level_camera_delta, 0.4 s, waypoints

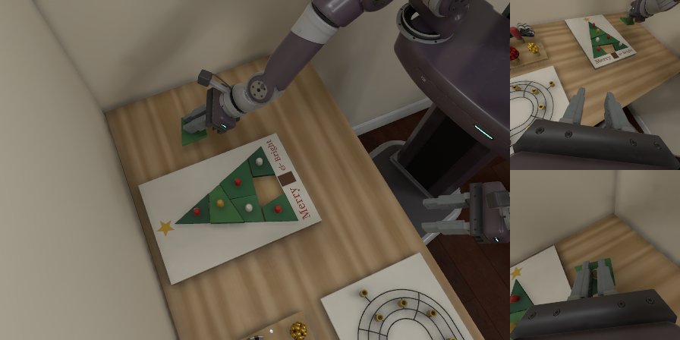R -154 809 498, -78 62 -1, -1 0 100, 14. L 328 721 241, -73 66 17, 22 0 98, 37. Camera 892, 0 91 42, 100 0 0

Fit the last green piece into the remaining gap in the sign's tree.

R630494403500493500486 L500500500500500500500
